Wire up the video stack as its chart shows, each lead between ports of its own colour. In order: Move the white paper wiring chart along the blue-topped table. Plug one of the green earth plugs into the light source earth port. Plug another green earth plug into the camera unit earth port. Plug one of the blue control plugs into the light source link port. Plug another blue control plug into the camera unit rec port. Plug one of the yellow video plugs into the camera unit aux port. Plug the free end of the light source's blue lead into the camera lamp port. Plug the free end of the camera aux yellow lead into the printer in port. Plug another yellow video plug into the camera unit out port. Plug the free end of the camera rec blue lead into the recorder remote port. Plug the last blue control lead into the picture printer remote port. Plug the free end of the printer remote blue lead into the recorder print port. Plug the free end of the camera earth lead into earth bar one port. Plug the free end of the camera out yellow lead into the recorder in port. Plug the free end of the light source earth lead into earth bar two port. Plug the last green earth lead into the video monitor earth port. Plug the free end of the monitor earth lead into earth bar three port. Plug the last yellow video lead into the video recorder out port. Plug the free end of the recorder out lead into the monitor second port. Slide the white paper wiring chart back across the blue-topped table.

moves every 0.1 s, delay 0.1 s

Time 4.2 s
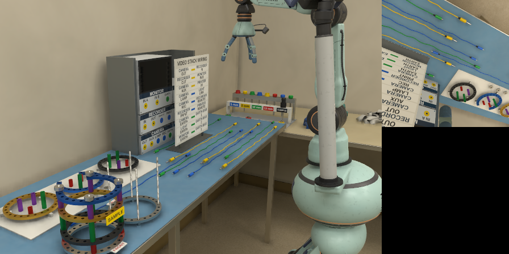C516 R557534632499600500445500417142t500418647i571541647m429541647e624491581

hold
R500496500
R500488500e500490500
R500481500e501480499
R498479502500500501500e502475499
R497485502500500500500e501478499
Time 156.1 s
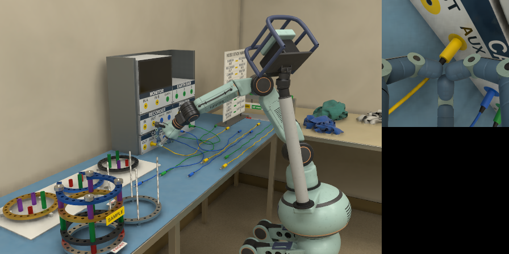C516 R464637664439571536519469593009t500486632i510506631m490506632e583566658

R537495525520481480500
R539497528521479478500
R539498529521479477500
R539499529520479476500
R540499528518478474500
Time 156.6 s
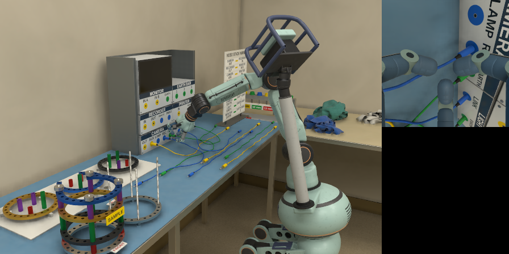C516 R484633678451576544471439574020t500482632i515509632m485509632e596560662

R541498529517478473500
R540498530515479473500
R540498530514479473500
R540498530512479472500
R541499530511478471500
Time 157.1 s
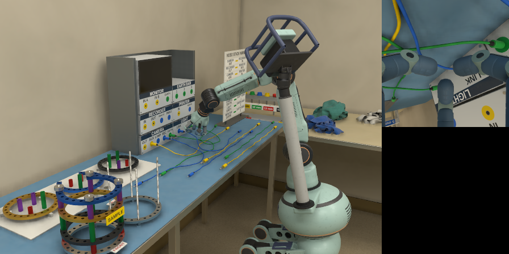C516 R507633694470580552420449531020t500482632i515509632m485509632e608557664

R541499531509478470500
R542498532507479469500
R543498533504480468500
R543498532502480468500
R542498532499481468500
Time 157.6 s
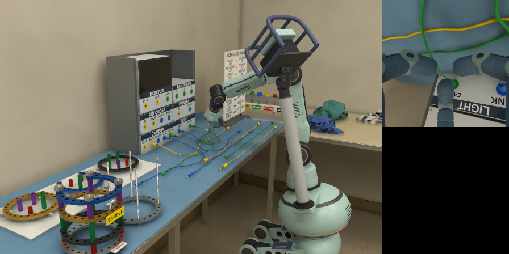C516 R531632711493582556401501487020t500482632i515509632m485509632e617555662

R543498534497481467500
R544499534494482468500
R543500533491483469500
R543507534489484471500
R539515532489487476500
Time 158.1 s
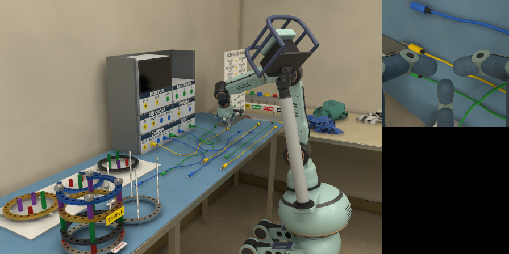C516 R555631729523582552428550452020t500482632i515509632m485509632e616555661

R527521523492492484500
R514523513496497492500
R505514505
R501505502
hold
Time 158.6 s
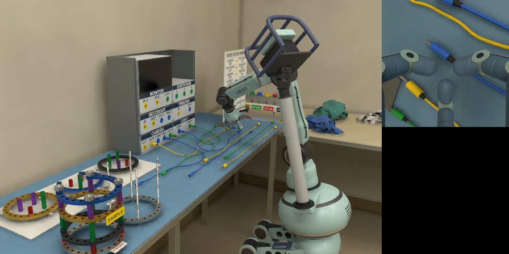C516 R568641739537581545450559436020t500482632i515509632m485509632e610557664

hold
R504505505
R508511510
R508513510
R505513507
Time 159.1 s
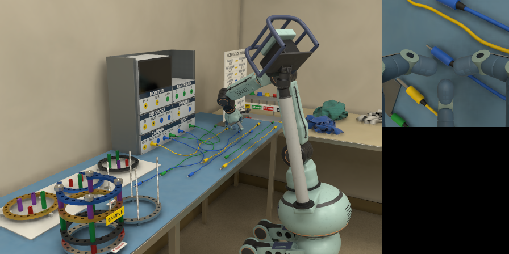C516 R570643742537581546450559437020t500482632i515509632m485509632e609557664

R503512504
R501510501
R500506500
hold
hold
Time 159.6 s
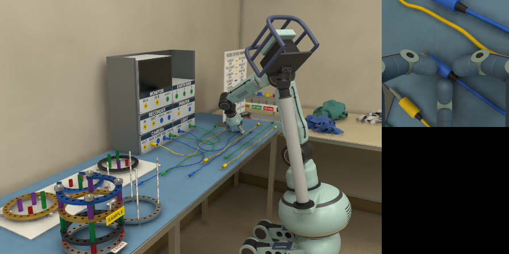C516 R571648743537581546449559437019t500482632i515508632m485507632e607557666

Rt500505500i496499500m504500501
Rm504499501
Rt500505500i496498500
Rt500504500i496498500m505499500
Rt500504500i496498500m505499500
Rt500499500i496498500m501501500
